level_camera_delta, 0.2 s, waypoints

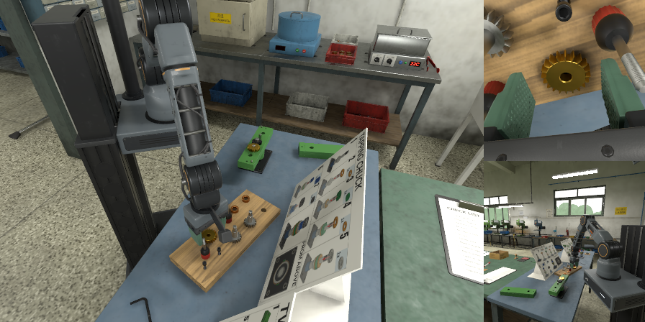R -80 594 447, 0 100 0, -75 0 -66, 62. Base. Camera 645, 1 63 78, 100 -1 0

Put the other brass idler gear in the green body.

R500511499500500500500 B500500500
